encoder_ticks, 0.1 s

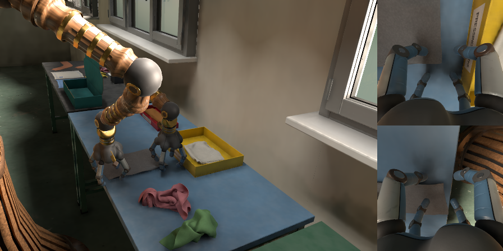R joints 41 65 -146 111 30 -48 -30, 384 -113 34, 7 16 -98, -71 70 7, 94, tips 0 -56 179, 58 0 179, 0 58 180, -57 0 179. L joints -11 57 -101 41 65 -65 -70, 664 -112 35, 6 16 -99, 70 70 16, 96, tips 0 59 180, 54 0 179, 0 -56 179, -54 0 180. Torso joints 613. Base. Camera 84 -1303 808, 46 79 -40, 88 -47 6
2516,2789,385,3306,2385,1504,1707,94,0,-56,179,58,0,179,0,58,180,-57,0,179,1921,2694,902,2519,2784,1307,1248,96,0,59,180,54,0,179,0,-56,179,-54,0,180,613,0,0,2048

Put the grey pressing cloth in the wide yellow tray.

2511,2793,388,3311,2393,1494,1708,100,0,-60,179,60,0,179,0,60,179,-59,0,179,1937,2696,898,2546,2776,1306,1260,100,0,60,178,60,0,179,0,-60,178,-60,0,179,613,0,0,2048
